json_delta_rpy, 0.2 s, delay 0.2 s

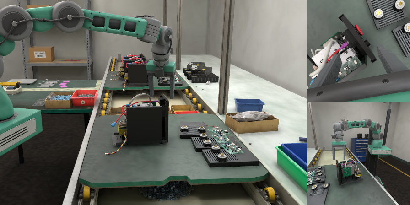R 536 -455 321, 26 2 -97, 0 -100 -3, 75. Camera -778 -740 646, 94 23 -26, 24 -97 1

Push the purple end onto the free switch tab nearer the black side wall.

{"arm": {"position": {"x": 6.1, "y": 3.5, "z": -17.3}, "rotation": {"roll": -0.5, "pitch": 0.0, "yaw": 4.3}}}
